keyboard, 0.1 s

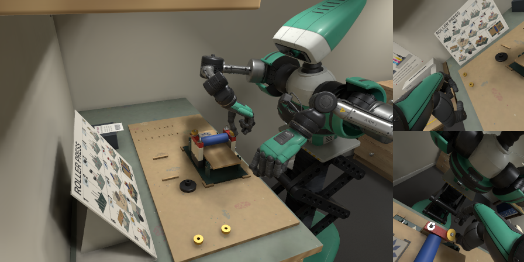R 158 467 868, 0 100 0, 95 -1 30, 21, tips 6 33 122, 24 70 126, 7 70 125, -10 40 66, -21 39 60. L 189 431 558, -1 100 0, 93 1 36, 12, tips 17 -28 107, 17 -66 108, 7 -43 74, -10 -40 66, -21 -39 59. Base. Camera 1415, 0 47 88, 100 -1 0

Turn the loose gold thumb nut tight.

R> w4 z14 thumb 2 -2 0
